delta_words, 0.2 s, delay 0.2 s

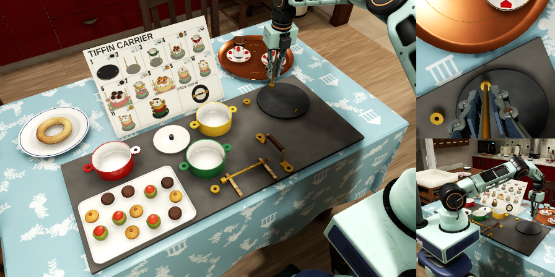R 221 730 935, 0 100 1, 96 0 28, 17. Base. Camera 829, -2 76 65, 100 2 0

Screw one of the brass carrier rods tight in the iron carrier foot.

R right 0 close 17
